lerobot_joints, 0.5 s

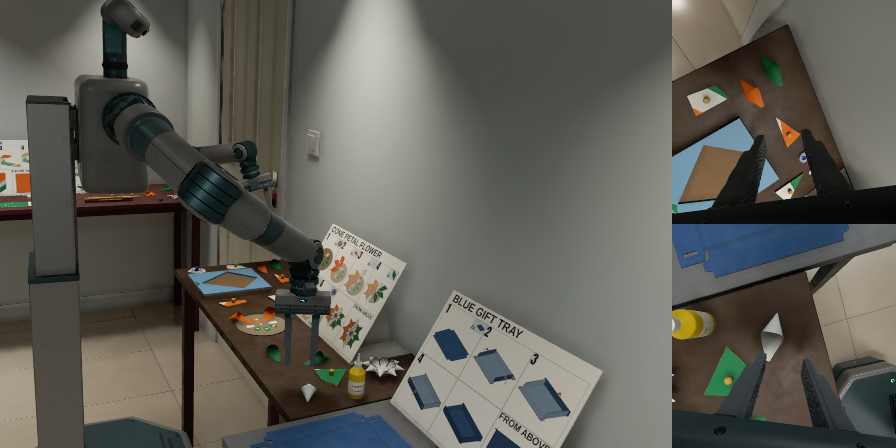R joints 43 79 -78 107 -115 65 147, 403 -551 70, -4 -11 -99, -93 36 0, 47. L joints 41 50 -48 117 58 -84 -54, 576 253 195, 26 -20 -94, 92 -24 31, 47. Torso joints 832. Camera -122 -1799 758, 42 87 -25, 91 -41 7
{"right_j1.pos": 42.9, "right_j2.pos": 78.6, "right_j3.pos": -78.5, "right_j4.pos": 107.1, "right_j5.pos": -115.2, "right_j6.pos": 65.2, "right_j7.pos": 146.5, "right_grip.pos": 36, "left_j1.pos": 41.0, "left_j2.pos": 49.8, "left_j3.pos": -48.3, "left_j4.pos": 116.7, "left_j5.pos": 58.4, "left_j6.pos": -84.3, "left_j7.pos": -53.5, "left_grip.pos": 36, "t1.pos": 832.5}

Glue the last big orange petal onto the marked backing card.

{"right_j1.pos": 41.8, "right_j2.pos": 79.0, "right_j3.pos": -77.9, "right_j4.pos": 99.9, "right_j5.pos": -111.9, "right_j6.pos": 62.1, "right_j7.pos": 142.0, "right_grip.pos": 36, "left_j1.pos": 37.3, "left_j2.pos": 42.4, "left_j3.pos": -52.1, "left_j4.pos": 100.5, "left_j5.pos": 50.0, "left_j6.pos": -89.9, "left_j7.pos": -34.3, "left_grip.pos": 36, "t1.pos": 832.5}
